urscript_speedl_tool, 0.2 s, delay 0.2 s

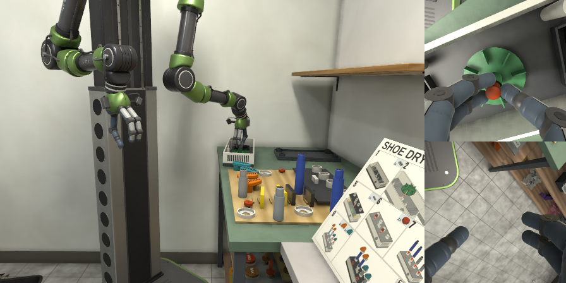R -249 179 858, 29 93 -23, 72 -37 -58, 60, tips 0 -39 145, 12 38 146, -12 38 146. L 149 328 1487, -3 100 -1, 57 2 82, 8, tips 0 14 145, 12 -8 147, -12 -14 146. Base. Camera 396, 0 21 98, 100 -1 0

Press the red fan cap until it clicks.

speedl(in_tool([0.000, 0.000, 0.000, 0.00, 0.00, 0.00]), a=5) # right
rq_move(134) # right
set_thumb([0.000, 0.000, 0.000]) # right
set_index([0.000, 0.000, 0.000]) # right
set_middle([0.000, 0.000, 0.000]) # right
speedl(in_tool([0.001, -0.004, -0.056, -0.11, -0.11, 0.00]), a=5) # left
rq_move(228) # left
set_thumb([0.000, 0.012, 0.001]) # left
set_index([0.000, -0.017, -0.003]) # left
set_middle([0.000, -0.019, 0.004]) # left
set_base([0.000, 0.000, 0.00])
